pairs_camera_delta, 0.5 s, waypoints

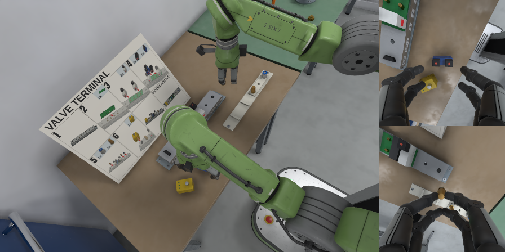R 133 -160 717, 19 47 86, 16 -88 44, 9, tips 18 -13 146, 18 12 146, -18 6 146, -18 -5 146. L 34 120 638, 18 47 87, 93 21 -31, 71, tips 19 44 146, 18 -43 147, -18 -42 146, -18 43 147. Base. Camera 699, -18 -47 -86

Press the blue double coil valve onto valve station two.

R: position x=-19 y=+2 z=-6 rotation rx=-1.7 ry=-4.2 rz=-6.8 grip=-9 thumb thumb_x=+0 thumb_y=+9 thumb_z=-4 index index_x=+0 index_y=-15 index_z=-7 middle middle_x=+0 middle_y=-14 middle_z=-7 ring ring_x=+0 ring_y=+15 ring_z=-8 | L: position x=+0 y=+0 z=+0 grip=-1 thumb thumb_x=+0 thumb_y=+0 thumb_z=+0 index index_x=+0 index_y=+0 index_z=+0 middle middle_x=+0 middle_y=+0 middle_z=+0 ring ring_x=+0 ring_y=+0 ring_z=+0 | base forward=+0 left=+0 turn_left=+0.0
